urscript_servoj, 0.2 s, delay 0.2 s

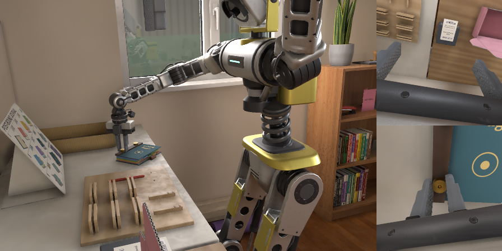R joints 55 62 -72 78 -103 74 132, 452 -423 45, 0 0 -100, -89 46 0, 20. L joints -22 141 50 83 -44 107 -148, 390 266 527, 0 0 -100, 0 100 0, 110. Torso joints 448. Base. Camera 494 909 504, -24 -93 -27, -97 26 -4
servoj([0.9652, 1.0826, -1.2611, 1.3580, -1.7938, 1.2907, 2.3119]) # right
rq_move(208) # right
servoj([-0.3914, 2.4569, 0.8688, 1.4489, -0.7723, 1.8607, -2.5803]) # left
rq_move(0) # left
set_torso([0.448])
set_base([0.000, 0.000, 0.0000])

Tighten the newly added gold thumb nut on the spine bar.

servoj([0.9426, 1.0771, -1.2422, 1.3560, -1.8026, 1.2786, 2.6186]) # right
rq_move(255) # right
servoj([-0.3942, 2.4608, 0.8692, 1.4441, -0.7718, 1.8611, -2.5815]) # left
set_base([0.000, 0.000, -0.0002])
